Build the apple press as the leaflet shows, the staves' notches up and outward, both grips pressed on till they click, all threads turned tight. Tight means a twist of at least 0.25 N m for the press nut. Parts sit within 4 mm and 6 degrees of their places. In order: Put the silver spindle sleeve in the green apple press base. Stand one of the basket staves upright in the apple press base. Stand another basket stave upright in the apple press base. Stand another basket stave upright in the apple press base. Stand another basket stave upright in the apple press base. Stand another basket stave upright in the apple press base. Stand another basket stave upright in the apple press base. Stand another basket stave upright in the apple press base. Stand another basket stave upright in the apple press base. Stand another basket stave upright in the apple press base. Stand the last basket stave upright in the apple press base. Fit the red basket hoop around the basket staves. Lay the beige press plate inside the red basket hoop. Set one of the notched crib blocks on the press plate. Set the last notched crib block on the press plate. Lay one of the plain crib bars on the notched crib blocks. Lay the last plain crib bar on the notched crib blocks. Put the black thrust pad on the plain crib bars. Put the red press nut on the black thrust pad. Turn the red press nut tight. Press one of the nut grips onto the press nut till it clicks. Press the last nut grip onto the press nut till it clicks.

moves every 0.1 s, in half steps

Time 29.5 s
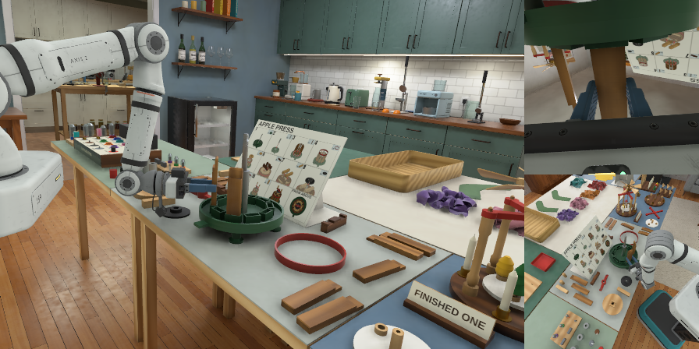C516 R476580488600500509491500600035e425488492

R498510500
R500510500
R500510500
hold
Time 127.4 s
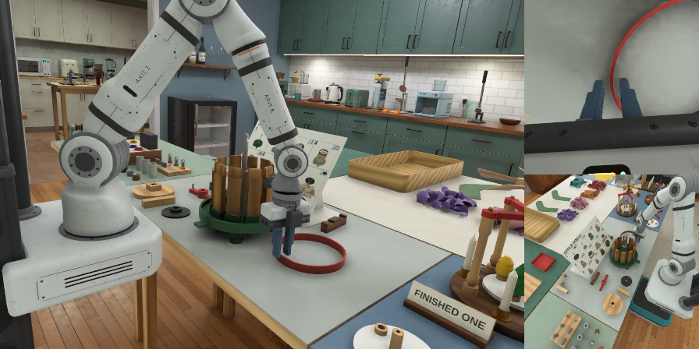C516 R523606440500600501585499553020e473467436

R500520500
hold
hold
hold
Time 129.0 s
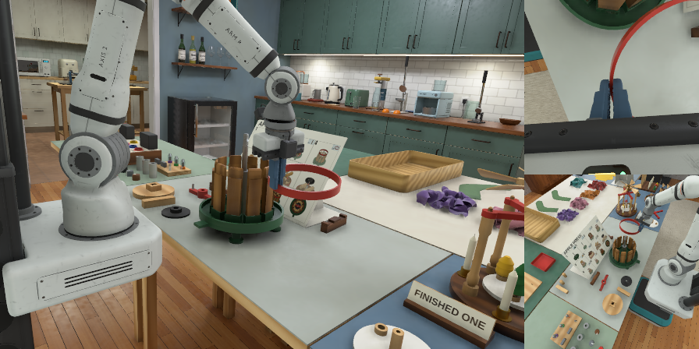C516 R516565445503599515581489558004e439452433

R448386540528476501500
R442398548524464501500
R436428557508450500500
R434460557492436494500
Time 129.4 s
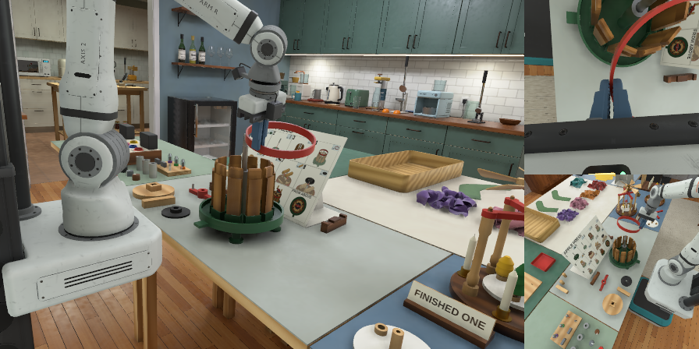C516 R504544455496596528563481575004e421450433

R442498554478428489500
R458526546469428485500
R475548535471440485500
R489556526481456487500
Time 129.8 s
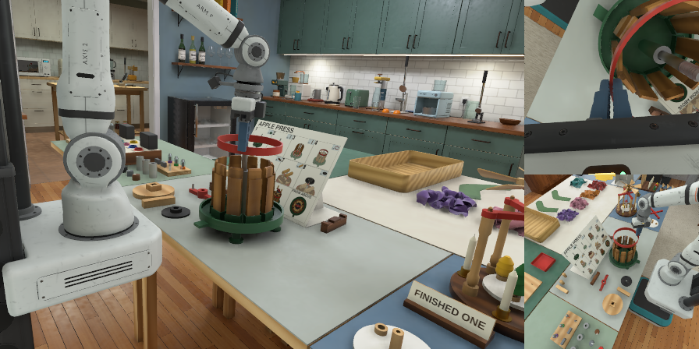C516 R494550466497600502514498599004e417450433

R495550514492476492500
R498536506500492496500
R500518502
R500504500502500500500
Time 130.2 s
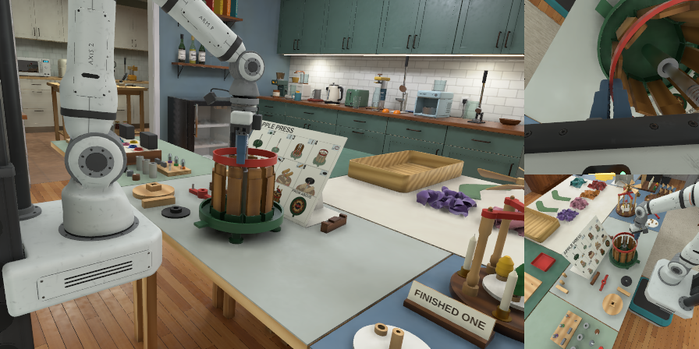C516 R494557467500600500507500600004e421450434

R500498500
hold
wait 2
R500500502498500500500
R498500502496500502500
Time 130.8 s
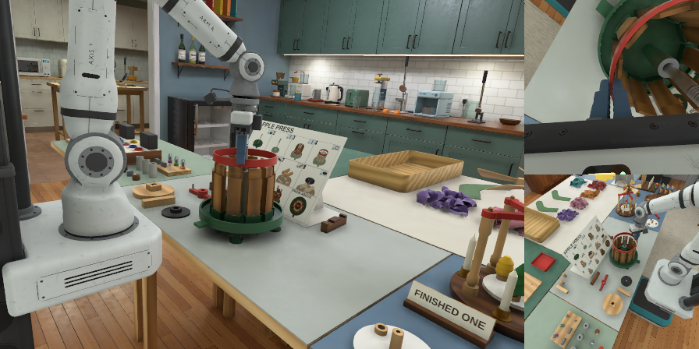C516 R494557467500600498507502600004e421450434

R498500504496500502500
R498502502
R500506502
R500508500
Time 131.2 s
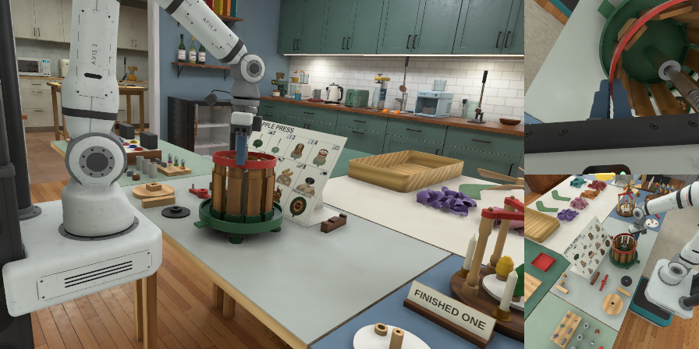C516 R494558468499600496507504600004e423450435

R500508500
R500506500
R500506500
hold
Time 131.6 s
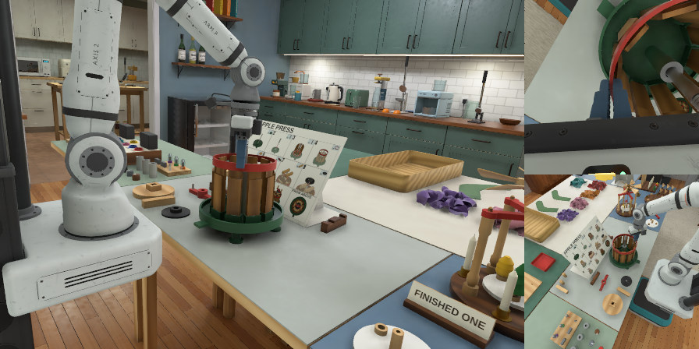C516 R494560468499600496507504600004e424450436

hold
hold
R500500500500500500512
hold
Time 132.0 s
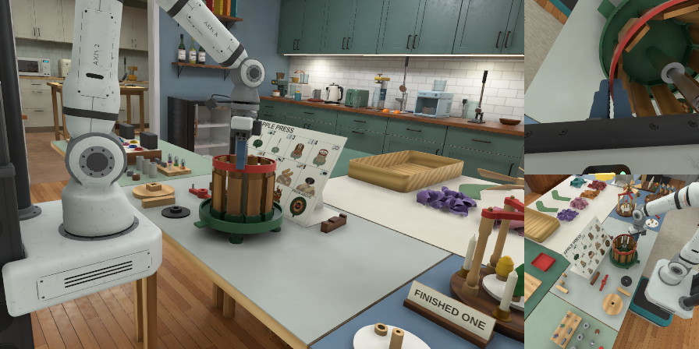C516 R494561468499600495507505600009e424450436

hold
hold
R500490500
R500474500
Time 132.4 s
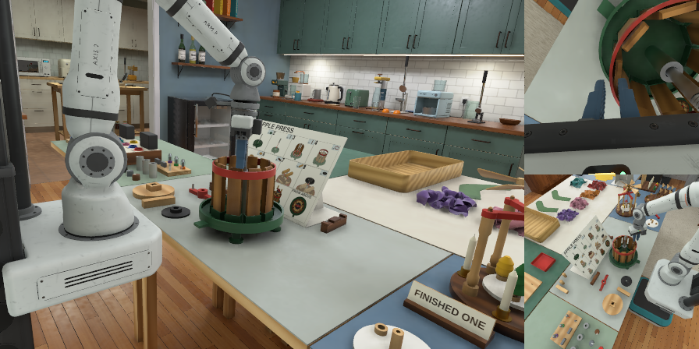C516 R494559468499600496507504600016e424450436

R488468506500496500500
R471474517500492500500
R447484534500484500540
R422492549498476502500
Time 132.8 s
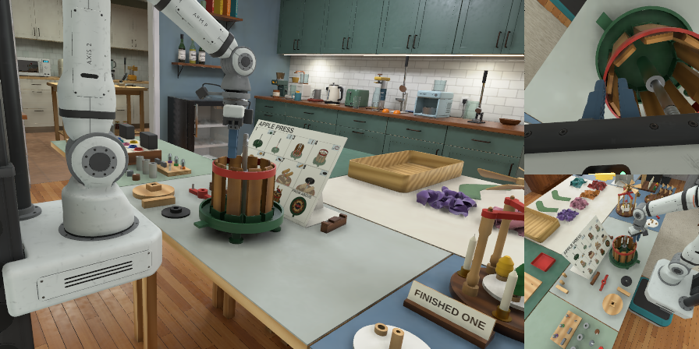C516 R485554473499600495498505600016e418450433

R406500560500470502500
R401510564500468504500
R401518568500468504500
R405526574502470506500
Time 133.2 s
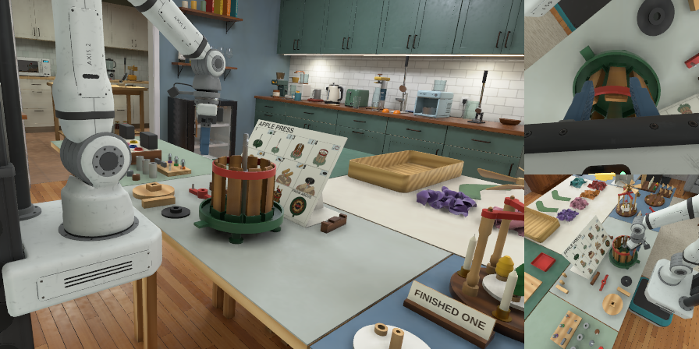C516 R464556487499600494475505597050e414450429

R411532580502472506500
R417538584502476506500
R424542589504478506500
R426544591504480506500
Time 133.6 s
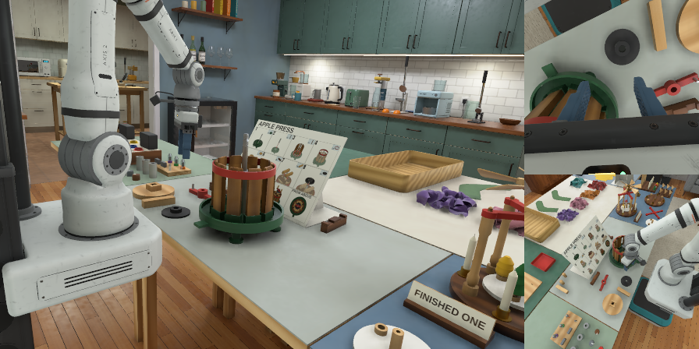C516 R447565505497600495458503591056e419450437

R428544593502480504500
R428544595502480502500
R428544593504480500500
R428544593506480500500
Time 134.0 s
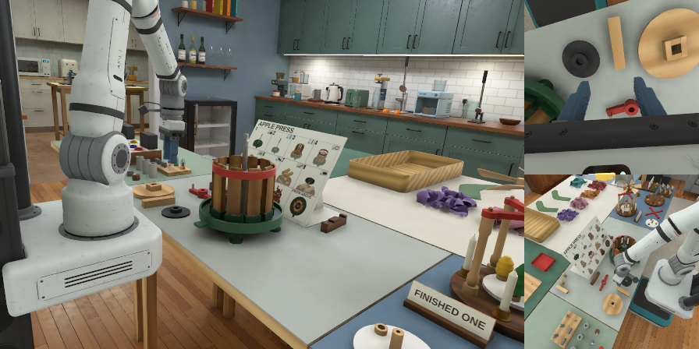C516 R432574525497600496445502583056e422453456

R428544591506480500500
R430544587506480498500
R437544577506482498500
R447544562506484498500
